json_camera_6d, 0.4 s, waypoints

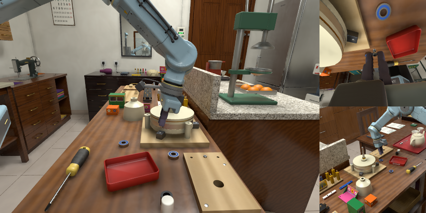R 7 43 527, -27 93 27, 11 31 -95, 10. Base. Camera 312, 2 -95 -31
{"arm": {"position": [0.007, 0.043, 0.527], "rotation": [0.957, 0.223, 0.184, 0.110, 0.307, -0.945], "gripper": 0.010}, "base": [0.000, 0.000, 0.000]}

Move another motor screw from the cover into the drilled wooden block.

{"arm": {"position": [0.074, 0.090, 0.492], "rotation": [0.961, 0.239, 0.141, 0.063, 0.307, -0.949], "gripper": 0.007}, "base": [0.000, 0.000, 0.000]}
